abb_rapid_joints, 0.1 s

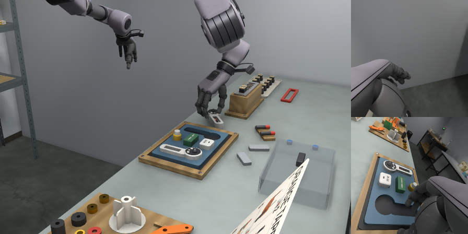R joints -14 28 90 57 -101 -129, 208 -382 88, -1 0 -100, -62 78 1, 44, tips 15 19 124, 23 77 125, 5 77 125, -11 40 66, -27 38 59. L joints 38 -17 32 150 37 -155, 622 -33 134, 0 0 -100, -100 0 0, 96, tips 15 12 123, 26 -105 124, 5 -106 125, -16 -106 122, -40 -102 103. Torso joints 737. Base. Camera -952 -332 569, 92 6 -40, 7 -100 1
T_ROB_R: MoveAbsJ [-13.6,28.4,90.5,57.2,-100.9,-128.7], vmax, fine, tool0;
T_ROB_R: g_MoveTo 43.6;
T_ROB_R: Set_thumb [15.1,18.6,123.9];
T_ROB_R: Set_index [23.2,77.2,125.0];
T_ROB_R: Set_middle [5.0,77.1,124.8];
T_ROB_R: Set_ring [-11.3,40.0,65.7];
T_ROB_R: Set_little [-27.1,37.8,59.0];
T_ROB_L: MoveAbsJ [37.8,-17.2,32.3,150.4,36.8,-155.3], vmax, fine, tool0;
T_ROB_L: g_MoveTo 96.0;
T_ROB_L: Set_thumb [15.0,12.0,123.1];
T_ROB_L: Set_index [25.9,-105.4,124.4];
T_ROB_L: Set_middle [5.0,-106.2,125.3];
T_ROB_L: Set_ring [-16.1,-106.3,121.7];
T_ROB_L: Set_little [-39.7,-102.0,103.2];
Set_torso [737.0];
Set_base [0.0,0.0,0.0];

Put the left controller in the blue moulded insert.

T_ROB_R: MoveAbsJ [-3.7,28.2,80.2,60.3,-97.7,-122.5], vmax, fine, tool0;
T_ROB_R: g_MoveTo 31.9;
T_ROB_R: Set_thumb [16.1,28.6,122.9];
T_ROB_R: Set_index [23.2,71.2,125.0];
T_ROB_R: Set_middle [5.0,72.1,123.8];
T_ROB_R: Set_ring [-11.3,40.0,63.7];
T_ROB_R: Set_little [-27.1,37.8,58.0];
T_ROB_L: MoveAbsJ [37.8,-17.2,32.3,150.5,36.9,-155.4], vmax, fine, tool0;
Set_base [-0.1,0.1,0.0];
